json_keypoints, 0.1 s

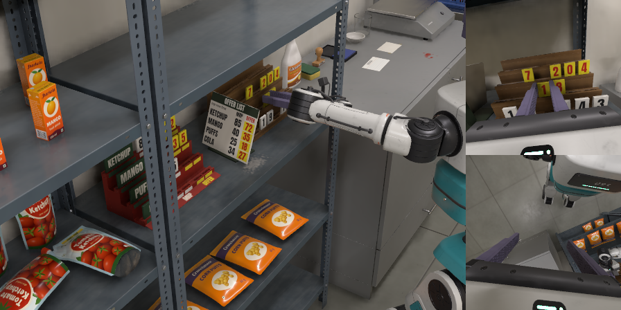R 334 -166 346, 0 0 -100, 0 100 0, 128. L 671 365 86, 83 55 -8, 55 -84 0, 31. Base. Camera -1036 1142 1040, 79 -30 -53, -37 -93 -3
{"right": {"points": [333.8, -165.8, 466.2, 333.8, -239.7, 346.2, 333.8, -91.7, 346.3]}, "left": {"points": [571.0, 299.7, 95.9, 685.0, 344.0, 86.2, 656.9, 386.7, 86.0]}, "base": [0.0, 0.0, 0.000]}

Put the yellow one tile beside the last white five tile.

{"right": {"points": [333.8, -165.6, 466.3, 333.8, -239.6, 346.2, 333.8, -91.6, 346.3]}, "left": {"points": [571.6, 300.6, 98.2, 682.4, 349.6, 88.2, 660.6, 382.8, 88.0]}, "base": [0.3, 0.0, 0.000]}
